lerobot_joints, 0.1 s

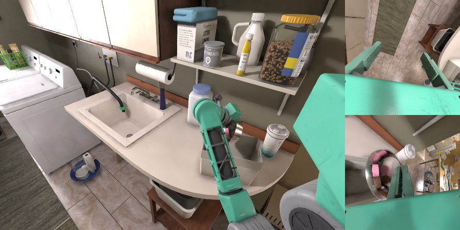R joints 60 -13 43 100 78 125 -62, 46 -715 318, -62 -59 -51, -61 -4 79, 4. L joints -24 87 22 8 120 151 -58, 607 -43 480, 3 -6 -100, -35 -94 4, 104. Torso joints 595. Base. Head -79 36. Camera 217 -86 765, 15 -80 -58, -98 -19 0
{"right_j1.pos": 59.8, "right_j2.pos": -13.0, "right_j3.pos": 42.8, "right_j4.pos": 100.4, "right_j5.pos": 78.2, "right_j6.pos": 124.8, "right_j7.pos": -61.8, "right_grip.pos": 4, "left_j1.pos": -23.8, "left_j2.pos": 86.9, "left_j3.pos": 21.7, "left_j4.pos": 8.0, "left_j5.pos": 120.3, "left_j6.pos": 150.6, "left_j7.pos": -57.8, "left_grip.pos": 100, "t1.pos": 595.3, "forward.pos": 0.0, "left.pos": 0.0, "turn_left.pos": 0.0, "pan.pos": -79.0, "tilt.pos": 35.5}

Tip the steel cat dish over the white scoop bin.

{"right_j1.pos": 56.4, "right_j2.pos": -13.1, "right_j3.pos": 41.3, "right_j4.pos": 97.8, "right_j5.pos": 71.8, "right_j6.pos": 120.8, "right_j7.pos": -61.1, "right_grip.pos": 0, "left_j1.pos": -23.8, "left_j2.pos": 86.9, "left_j3.pos": 21.6, "left_j4.pos": 8.0, "left_j5.pos": 120.3, "left_j6.pos": 150.6, "left_j7.pos": -57.8, "left_grip.pos": 100, "t1.pos": 595.3, "forward.pos": -0.2, "left.pos": -0.2, "turn_left.pos": 0.0, "pan.pos": -79.0, "tilt.pos": 35.6}
